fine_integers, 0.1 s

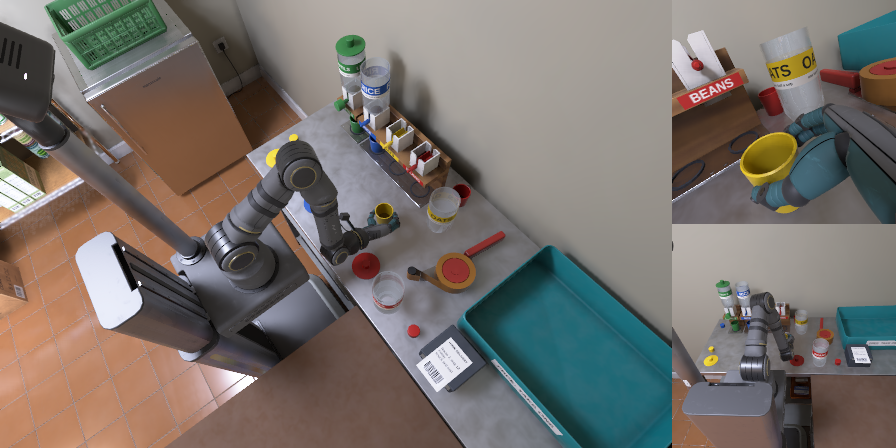R 470 -73 61, 69 58 -43, 64 -77 0, 48, tips 13 7 105, 18 67 105, 3 67 105. Base. Camera 133 -492 1082, 17 42 -89, 81 -58 -12
46999,-7270,6101,-22451,-8116,-14158,4754,1283,715,10458,1775,6731,10511,320,6725,10517,0,0,0

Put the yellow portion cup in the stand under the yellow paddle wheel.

49626,-3225,7032,-22879,-7300,-14582,3261,1373,2123,10355,1758,5779,10408,325,6184,10418,5,-10,0
